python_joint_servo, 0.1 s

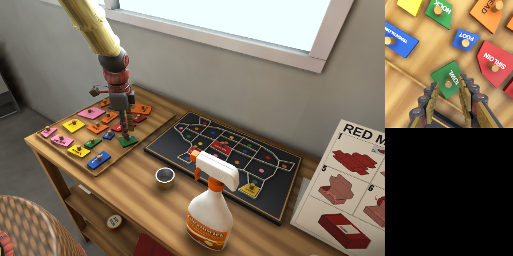R joints -32 22 36 91 0 30 70, 496 293 919, 1 1 -100, 62 79 1, 34. Torso joints 311. Base. Camera 216 -310 1450, 57 54 -63, 72 -69 6
arm.servo_j([-0.561, 0.379, 0.632, 1.593, 0.002, 0.523, 1.224])
arm.gripper.move(0.034)
torso.move(0.311)
base.move(0.000, 0.000, 0.000)

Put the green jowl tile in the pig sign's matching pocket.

arm.servo_j([-0.560, 0.400, 0.639, 1.582, 0.002, 0.507, 1.224])
arm.gripper.move(0.000)
